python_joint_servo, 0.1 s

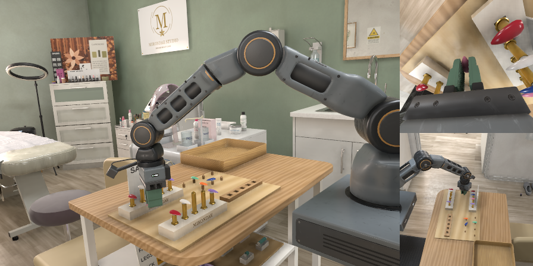R joints -33 52 76 0 52 -33, 528 301 60, 0 0 -100, 92 -40 0, 12. Torso joints 518. Base. Camera -126 741 391, 71 -68 -19, -70 -71 -5
arm.servo_j([-0.573, 0.909, 1.321, -0.004, 0.915, -0.582])
arm.gripper.move(0.012)
torso.move(0.518)
base.move(0.000, 0.000, 0.000)

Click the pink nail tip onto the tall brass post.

arm.servo_j([-0.569, 0.803, 1.353, -0.001, 0.993, -0.702])
arm.gripper.move(0.000)
